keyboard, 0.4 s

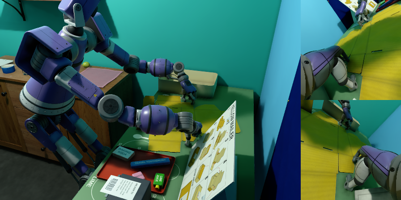R 181 698 914, 8 99 13, 52 -15 84, 33, tips 16 14 108, 15 80 111, 6 44 74, -10 40 66. L 216 697 1263, 8 99 -13, -48 15 86, 33, tips 16 -14 109, 15 -80 111, 6 -44 74, -10 -40 66. Base. Camera 1461, -1 47 88, 100 2 0

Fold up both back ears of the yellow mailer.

R> r2 w9 thumb 0 -1 0 L> a3 r2 s10
